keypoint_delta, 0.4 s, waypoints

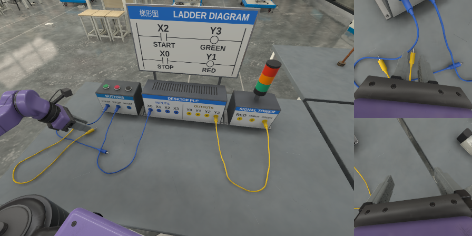R 518 396 120, 25 86 44, 87 0 -49, 94. L -376 501 403, 35 88 32, 67 0 -74, 26. Base. Head 20 48. Camera 1350, 0 75 66, 100 0 0

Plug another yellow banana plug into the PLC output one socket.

R500500500 L502532498497501503496500502 B500500500
